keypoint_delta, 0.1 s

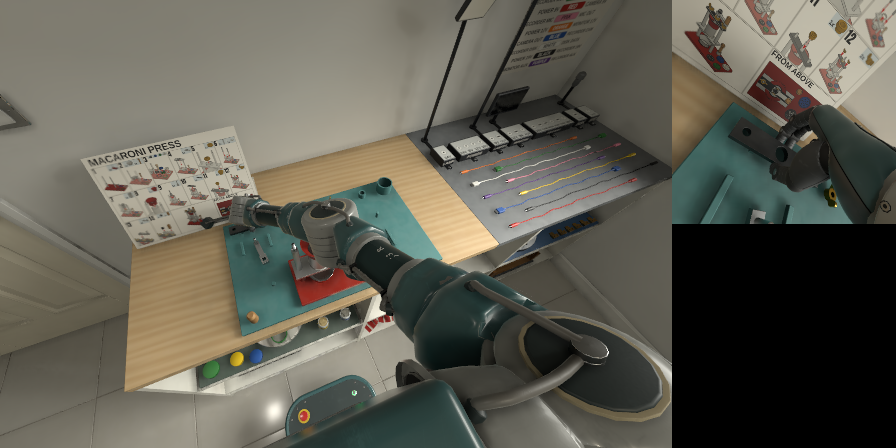R -286 731 498, 0 100 0, -36 0 93, 25, tips 15 27 124, 24 67 125, 6 67 125, -10 40 61, -21 40 55. Base. Camera 762, 0 83 56, 100 0 0

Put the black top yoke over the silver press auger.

R500498500494500514504500486t501519494i499490497m500490496r500500498l500500498 B500500500
